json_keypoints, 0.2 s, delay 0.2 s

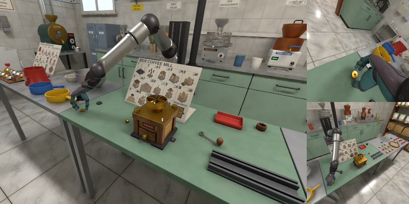R 677 -218 28, 0 0 -100, 49 -87 0, 36, tips 15 21 125, 24 73 125, 6 73 125, -10 40 66, -21 39 59. Base. Camera 1068 461 419, -78 -44 -45, -51 86 4
{"arm": {"points": [677.3, -217.8, 148.4, 663.2, -193.4, 28.4, 691.0, -242.6, 28.4], "thumb": [15.2, 21.3, 124.6], "index": [23.8, 72.8, 125.1], "middle": [6.0, 72.8, 125.1], "ring": [-9.9, 40.2, 66.0], "little": [-21.2, 38.8, 59.4]}, "base": [0.0, 0.0, 0.000]}

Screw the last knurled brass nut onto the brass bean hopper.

{"arm": {"points": [677.2, -217.8, 136.0, 663.4, -193.4, 15.9, 691.1, -242.4, 16.0], "thumb": [15.4, 21.3, 124.5], "index": [23.7, 72.7, 125.1], "ring": [-10.0, 40.3, 65.5], "little": [-21.5, 39.4, 58.7]}, "base": [-0.1, -0.1, 0.000]}
